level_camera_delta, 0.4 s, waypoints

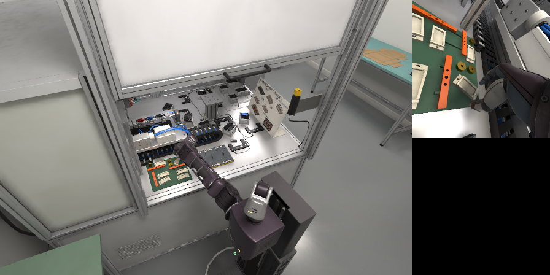R -187 1196 1075, 2 99 10, -98 0 22, 25, tips 13 13 104, 13 65 105, 5 37 63, -8 34 56, -18 32 50. Base. Camera 1252, 0 69 72, 100 0 0

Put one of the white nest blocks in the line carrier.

R483536505501500500499t500500500i500500500m500499499r500500500l500500500 B500500500
